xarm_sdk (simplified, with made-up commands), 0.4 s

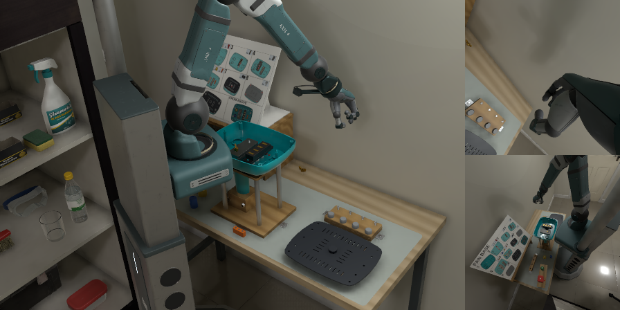R 528 -78 337, 3 -36 -93, 94 33 -10, 13, tips 18 27 106, 17 67 108, 6 44 74. Base. Camera -389 -1225 1194, 35 76 -54, 88 -46 -7
arm.set_servo_cartesian([527.7, -77.7, 336.8, -173.8, 20.3, 111.6])
arm.set_gripper_position(117)
arm.move_thumb(17.7, 26.9, 106.3)
arm.move_index(17.3, 66.7, 107.6)
arm.move_middle(6.4, 43.6, 73.9)
base.move(0.0, 0.0, 0.0)

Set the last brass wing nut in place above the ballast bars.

arm.set_servo_cartesian([571.5, 2.5, 275.4, -173.3, 19.3, 120.6])
arm.set_gripper_position(120)
arm.move_thumb(17.6, 27.8, 106.4)
arm.move_index(17.2, 67.0, 107.3)
arm.move_middle(6.4, 43.8, 73.2)
